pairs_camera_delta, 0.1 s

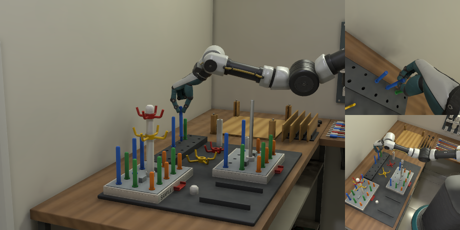R 32 -21 1823, -5 97 24, -91 -14 38, 2, tips 16 38 123, 24 55 125, 5 56 125, -10 40 61, -21 40 55. Base. Camera 541, 0 -98 -22

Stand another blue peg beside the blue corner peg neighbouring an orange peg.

position x=+22 y=-6 z=-26 rotation rx=+0.0 ry=-0.8 rz=-0.1 grip=-2 thumb thumb_x=+1 thumb_y=+13 thumb_z=-5 index index_x=-2 index_y=-6 index_z=-2 middle middle_x=+0 middle_y=-7 middle_z=-3 ring ring_x=+0 ring_y=+0 ring_z=-2 little little_x=+0 little_y=+0 little_z=-1 | base forward=+0 left=+0 turn_left=+0.0
